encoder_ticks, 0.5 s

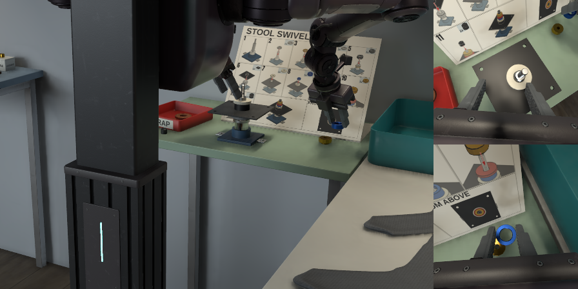R joints 91 49 -114 99 -53 -32 -27, 579 -267 64, 50 -16 -85, -31 -95 0, 33. L joints 94 35 -106 116 -52 -24 -52, 487 14 132, 42 -30 -85, -59 -81 0, 66. Torso joints 735. Base. Camera -1122 -642 560, 87 37 -32, 40 -92 3
3083,2603,748,3178,1446,1683,1746,33,3118,2441,843,3362,1454,1773,1460,66,735,0,0,2048

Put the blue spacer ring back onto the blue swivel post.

3162,2586,792,3322,1390,1732,1673,24,3130,2619,783,3290,1565,1894,1225,60,734,0,0,2048
